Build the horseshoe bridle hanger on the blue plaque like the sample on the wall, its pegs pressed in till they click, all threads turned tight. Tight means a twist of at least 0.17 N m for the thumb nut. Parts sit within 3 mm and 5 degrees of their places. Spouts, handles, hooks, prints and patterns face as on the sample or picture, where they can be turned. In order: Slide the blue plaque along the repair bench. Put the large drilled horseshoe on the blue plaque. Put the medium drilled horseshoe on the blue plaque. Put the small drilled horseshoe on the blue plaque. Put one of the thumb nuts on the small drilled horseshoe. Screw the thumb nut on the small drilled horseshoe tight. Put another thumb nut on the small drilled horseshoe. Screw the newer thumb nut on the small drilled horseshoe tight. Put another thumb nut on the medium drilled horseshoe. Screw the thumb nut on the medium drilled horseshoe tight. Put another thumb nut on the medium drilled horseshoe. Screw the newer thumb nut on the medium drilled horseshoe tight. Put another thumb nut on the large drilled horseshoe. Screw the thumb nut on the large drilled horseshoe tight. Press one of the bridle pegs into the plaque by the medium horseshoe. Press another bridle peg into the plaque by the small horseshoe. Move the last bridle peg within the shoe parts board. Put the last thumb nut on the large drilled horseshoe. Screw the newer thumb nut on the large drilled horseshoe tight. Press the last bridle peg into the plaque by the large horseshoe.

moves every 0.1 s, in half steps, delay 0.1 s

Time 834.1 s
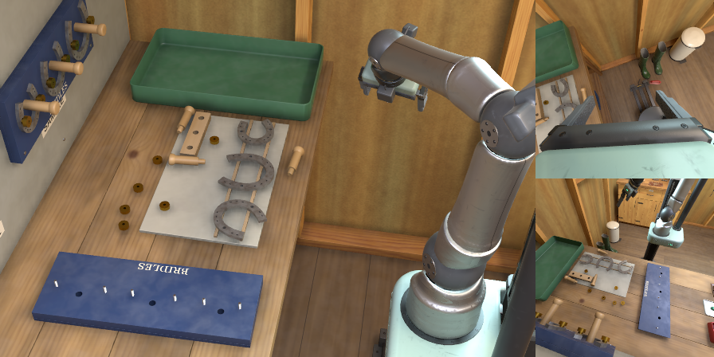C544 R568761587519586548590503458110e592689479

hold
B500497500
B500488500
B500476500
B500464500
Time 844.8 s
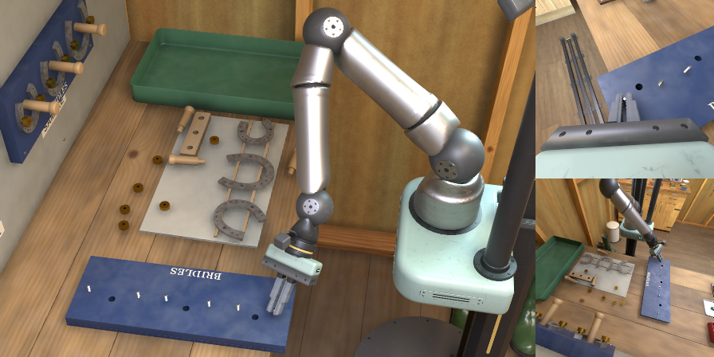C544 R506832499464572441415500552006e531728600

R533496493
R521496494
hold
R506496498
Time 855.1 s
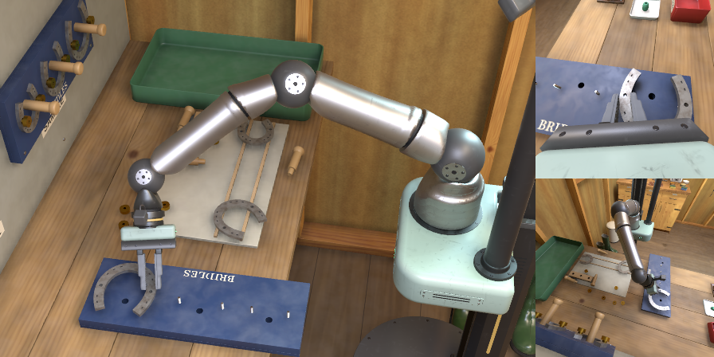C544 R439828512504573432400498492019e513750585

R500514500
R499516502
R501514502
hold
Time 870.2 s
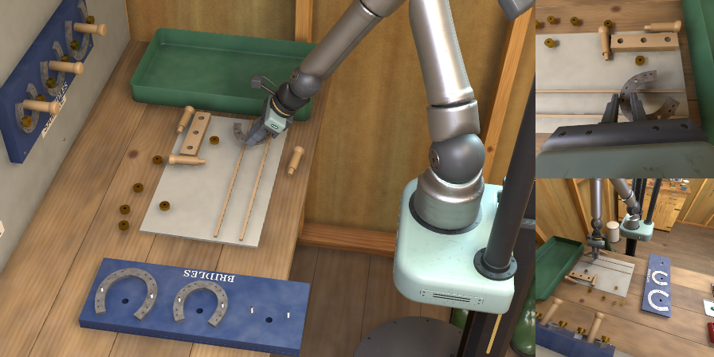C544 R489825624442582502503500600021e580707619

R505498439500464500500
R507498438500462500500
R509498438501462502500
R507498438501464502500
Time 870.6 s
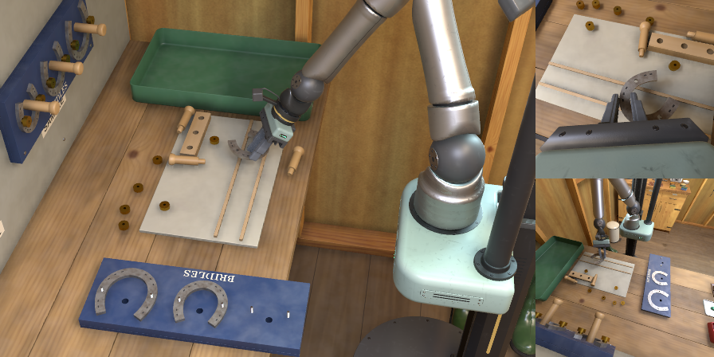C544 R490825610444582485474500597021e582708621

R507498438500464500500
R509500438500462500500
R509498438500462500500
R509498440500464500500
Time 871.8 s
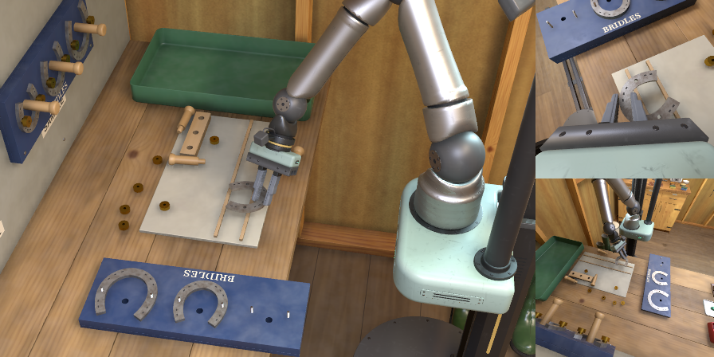C544 R496824569475582448410500543021e569711620

R510498442500462500500
R510498442500462500500
R512498443500464500500
R512498443498464501500e465516493
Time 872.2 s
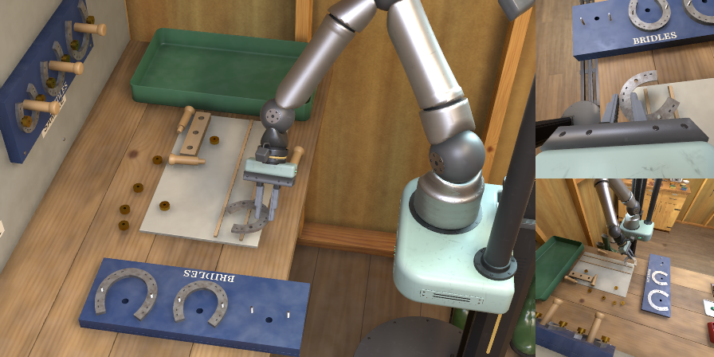C544 R499824555491582443401500515021e561713617

R510498444498464501500e463518491
R509498446501464502500e461514483
R510496444501464502500
R510498444500464500500
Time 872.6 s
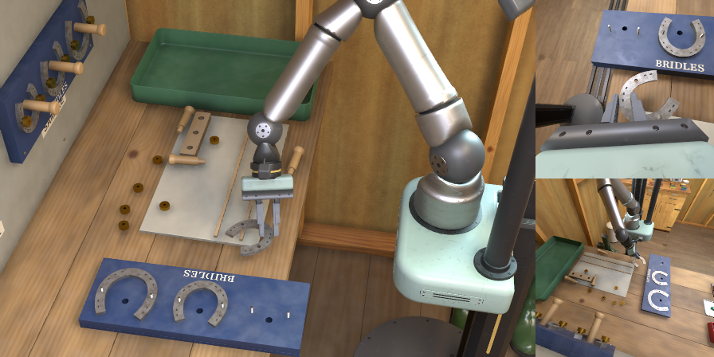C544 R501824541509582443401500483021e552716614

R511498446500464500500
R511498446500462500500
R511498446500462500500
R509498446498464501500
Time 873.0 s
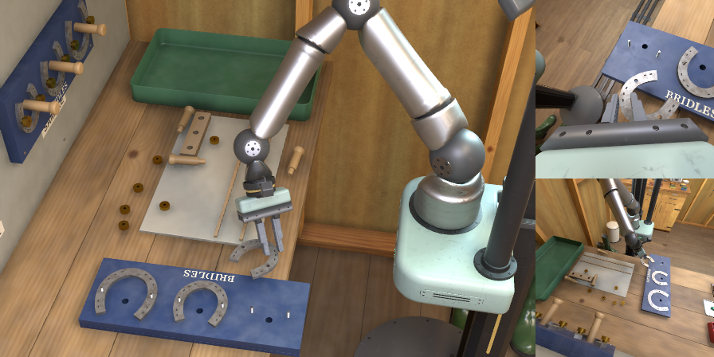C544 R504824530524582448409500459021e542720606

R509498446498464501500e457524470
R509498448501464502500e458526466
R509498448501464502500
R509498448498464501500
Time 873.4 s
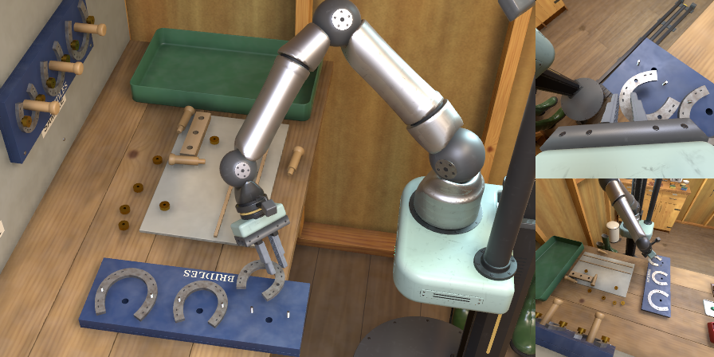C544 R506824518537582457424500435021e533725598

R508498450500468500500
R507498463500476500500
R505498478498484501500
R500502492498492501500
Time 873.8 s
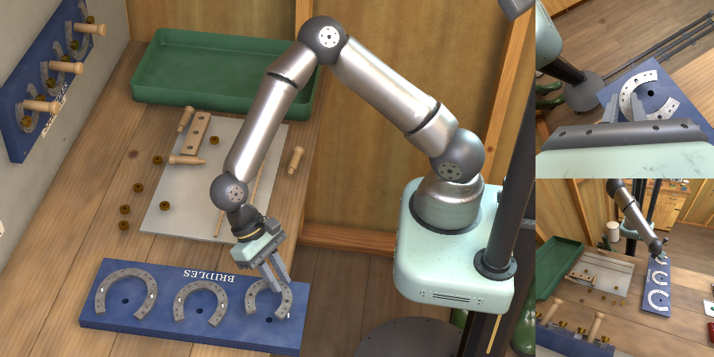C544 R508824509546582466440500420021e527728590

hold
R500502500
hold
hold
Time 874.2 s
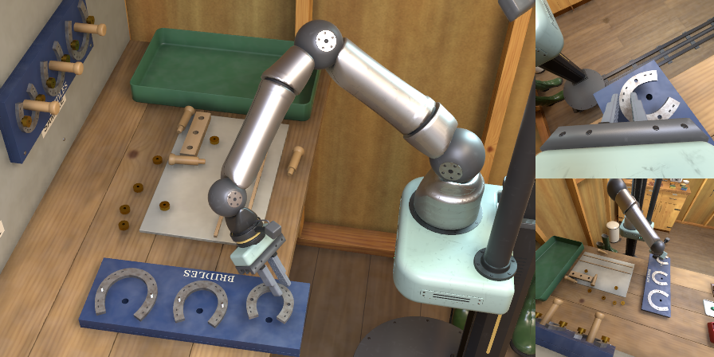C544 R508824508547582467442500418021e526729590

hold
hold
R500506500
R499514498499500498500
R499516498
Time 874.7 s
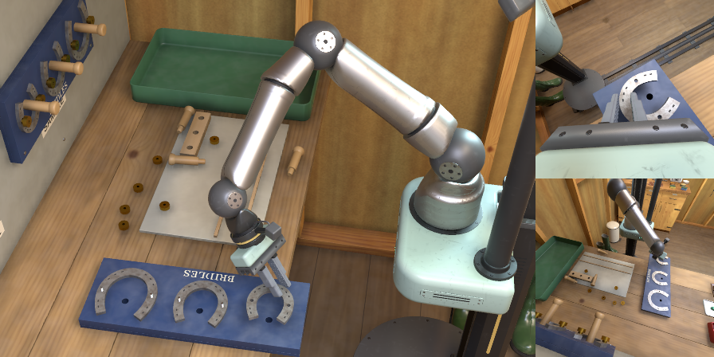C544 R508826508547582467442500418021e525730590

R498512501
R501508502
R500508500
R500512500
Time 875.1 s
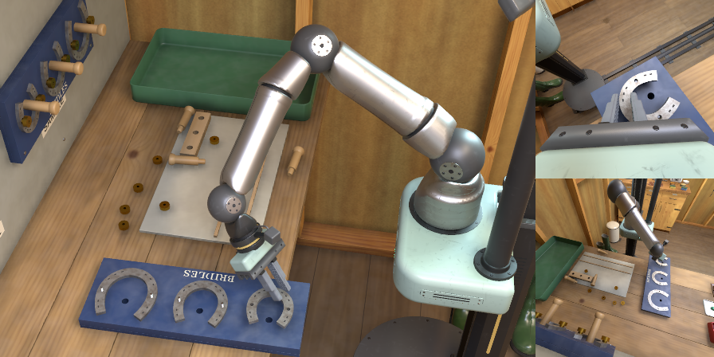C544 R508829508547581467442500418021e524732590

R498516501
R500516500
R500514500
hold
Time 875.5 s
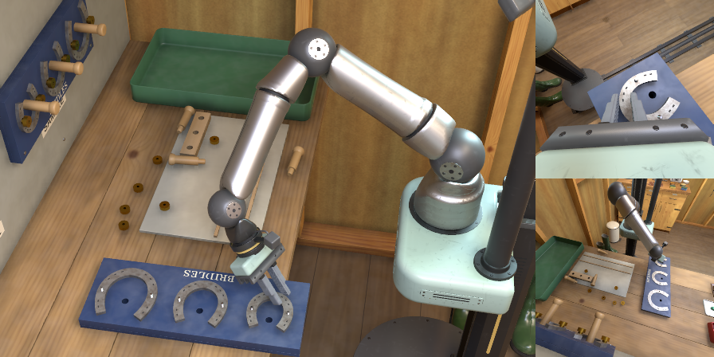C544 R508832508547582467442500418021e523733589

hold
R500502500500500500516
hold
hold
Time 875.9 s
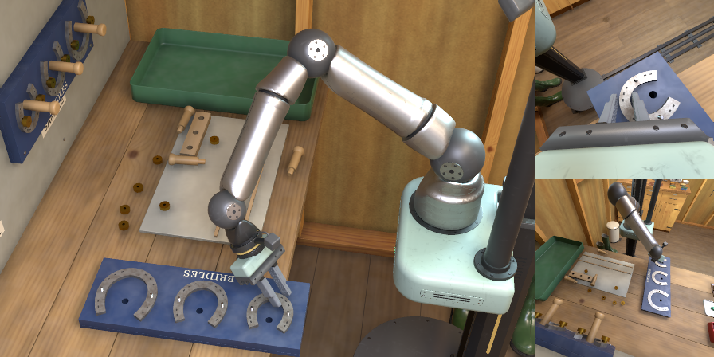C544 R508833508547581467442500418037e523734589

hold
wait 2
R498488501
R495478503502504501500e510488508
R480476520505514503500
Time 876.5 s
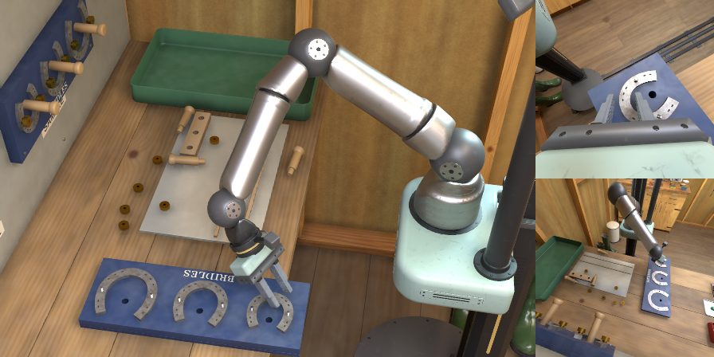C544 R507830509547582467441501419037e524732590

R463480539505522505500
R452488552508528506500
R446500555510532508503
R444504556510534508500
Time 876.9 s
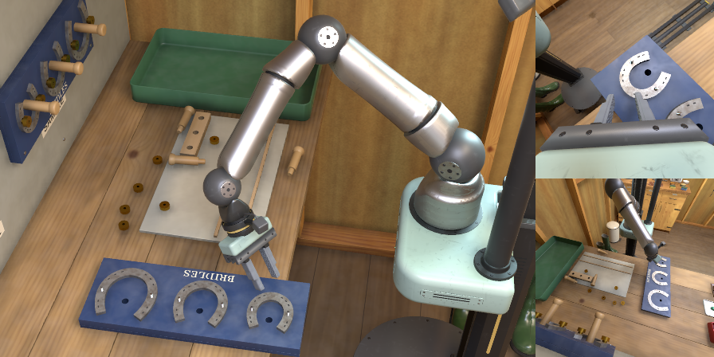C544 R497828519535586463426502433039e529727594

R443504558508534508500
R443502558506534509500e518490522
R443502558506536507500e516492523
R443504558504536507500e513494517
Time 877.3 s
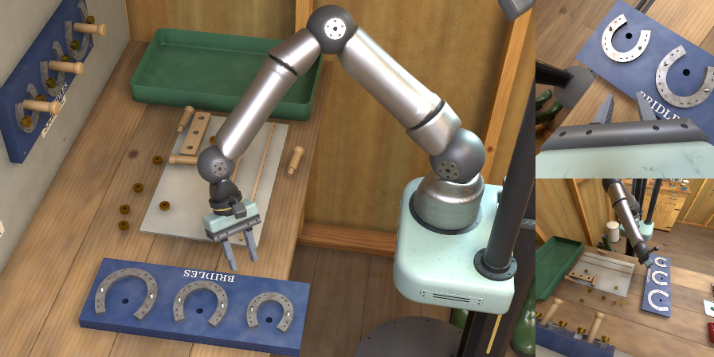C544 R484828532520590460410500456040e533724598

R443502558504534507500e513496517
R445502558502534506500
R445502558500536506503
R443502558500536506500
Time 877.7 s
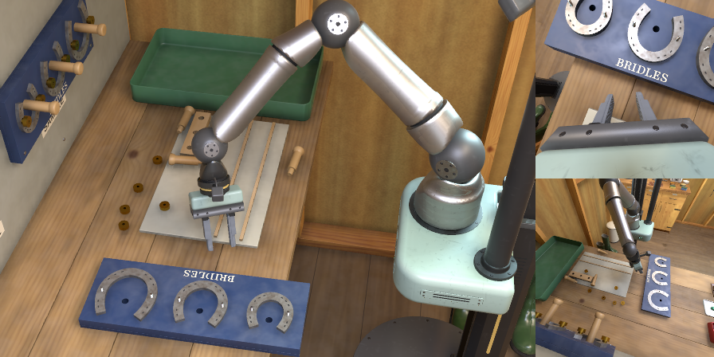C544 R471829545504591458402496482043e535724602

R443502558498534507500
R443502558496536507500
R445502558495536505500
R445500558493534506500
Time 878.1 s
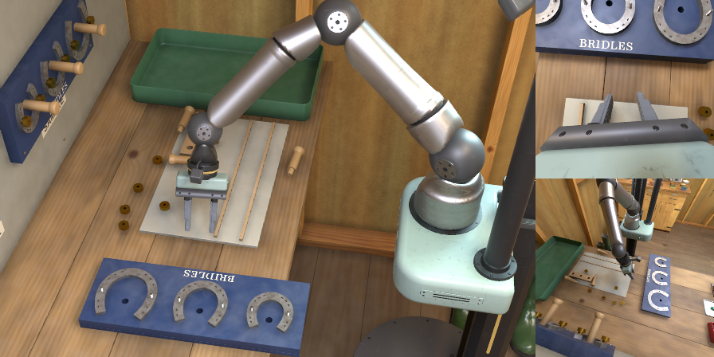C544 R457829560487589456401491513043e536726606

R442500556491534506500
R443500558491534506500e500524531
R445500558489534505500
R443500560487534505500
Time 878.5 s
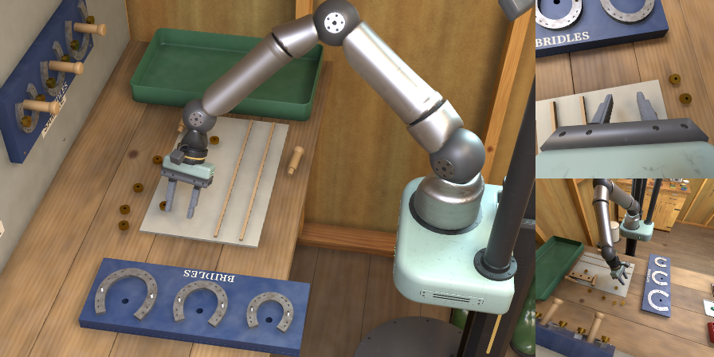C544 R446829571473585455407490536043e536731613

R443500558487532505500
R445500558485532506500
R445500558483532506500
R445500558483532505500
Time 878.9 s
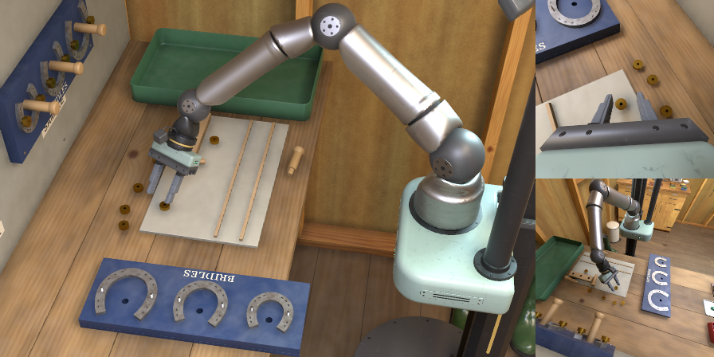C544 R431829586457577454421493561043e535738619

R445500558483530505500
R448500553483528506500
R454504547485526504500
R471510532490516503500
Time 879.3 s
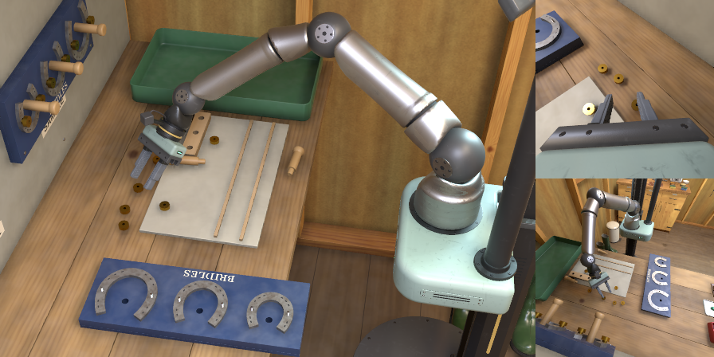C544 R421829596446571455435499576043e533746623

R486514516495508503500
R493510506
R498506501
hold
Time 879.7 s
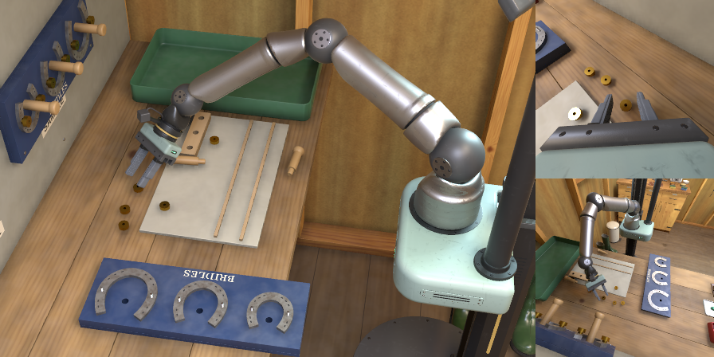C544 R419832598444569455437500578043e533750624

R500502500
hold
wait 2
R500508500
R501516502
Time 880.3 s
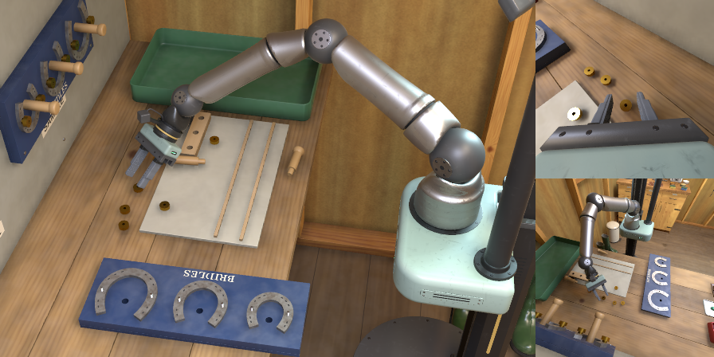C544 R419832598444569455437500578043e533750624

R501526502
R501530502
R500524500
R500514500
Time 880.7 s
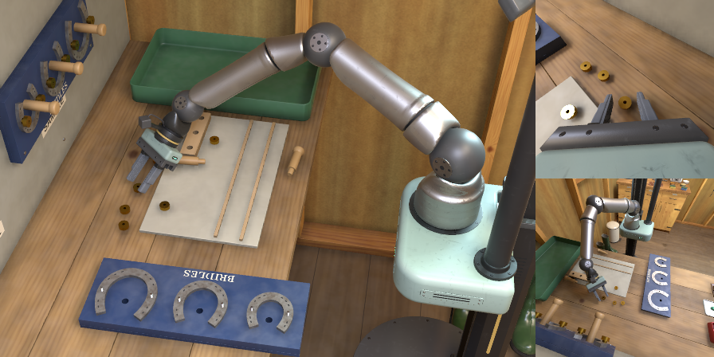C544 R419838598444569455437500578043e532754625

hold
R500502500
R500500500500502500460e503500503
R500500500500502500460e503500503
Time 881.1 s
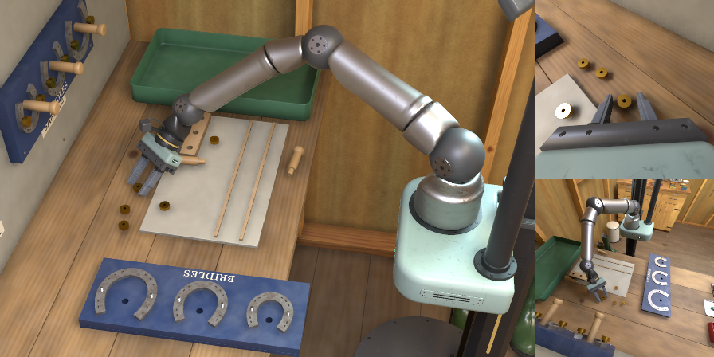C544 R419839598443569455437500578043e532755625

R500500500500500500466e501502502
Re500502500
hold
hold
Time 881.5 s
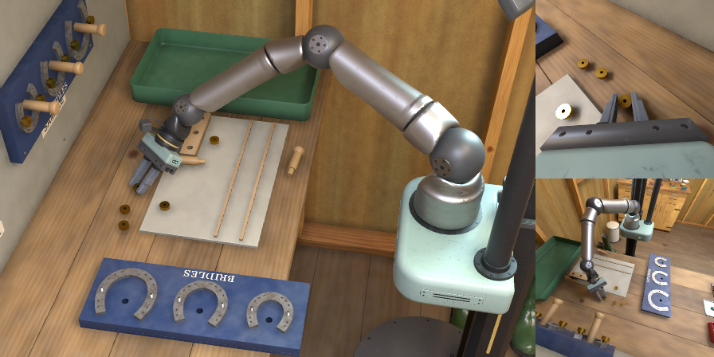C544 R419839598443569455438500578024e532755626

hold
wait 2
R500488500
R503474497
R513458486500498500500
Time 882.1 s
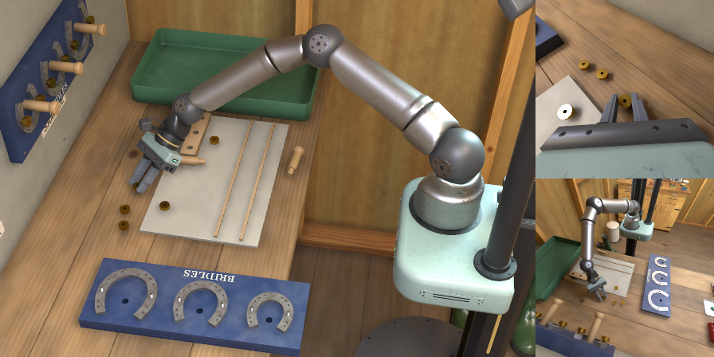C544 R420836598443569455438500578024e532753625

R525450471500496500500
R545464449500492500500
R560484431499490498500
R569492422499490498500
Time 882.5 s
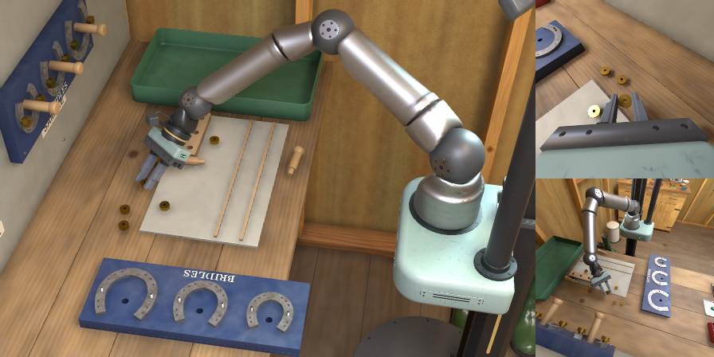C544 R431828585446569452433500575024e538742625

R570494420500490500500
R570496420500490500500e526472506
R570496420500488500500
R571496422500488500500
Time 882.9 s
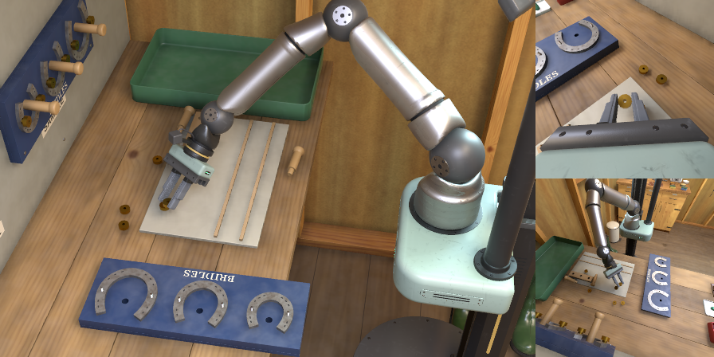C544 R445828570449569449428499570024e544734625

R568496420499490498500
R568498420499490498500
R570496420498488501500
R571496422498488501500
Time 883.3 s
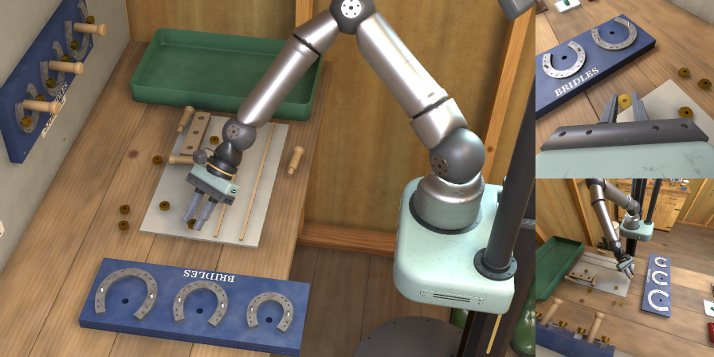C544 R463827550454569444422500563024e546729623

R569496422500490500500
R570496420500490500500
R571496422499490498500
R569496422500490500500
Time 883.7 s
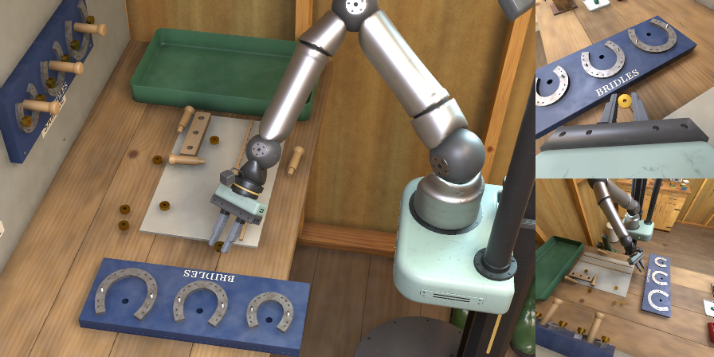C544 R478826532459569441418500557024e546726619

R570498420500488500500
R570496420499488498500
R568496420500490500500
R569496422500490500500
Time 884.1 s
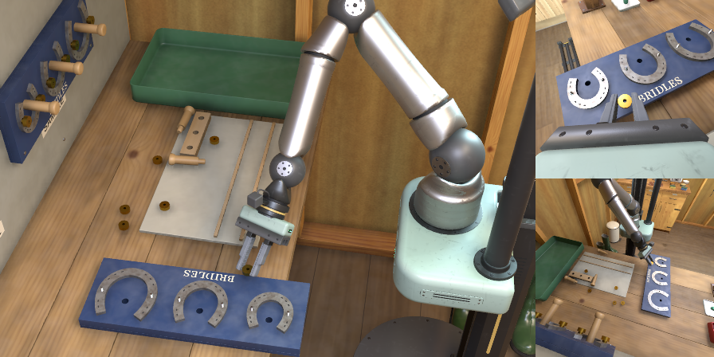C544 R492825516463570438414500551024e543723612

R569496422500490500500e478488454
R564496428500490500500e479488452
R554498438500492500500e481492458
R539498459498494501500e486496469
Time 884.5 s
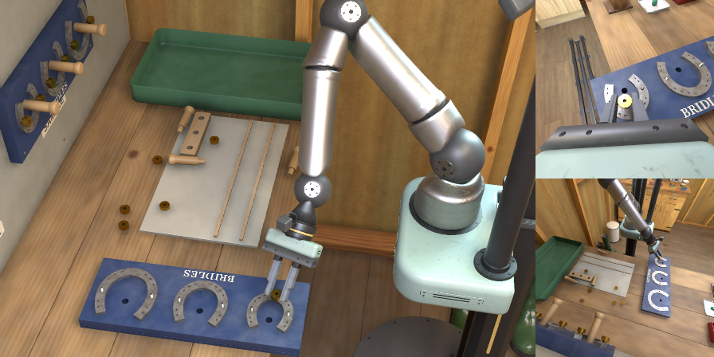C544 R506825501468570436410500544024e538721602

R523498476e491498482
R510502489499498498500e494502491
R503504495e495504497
Re496504501
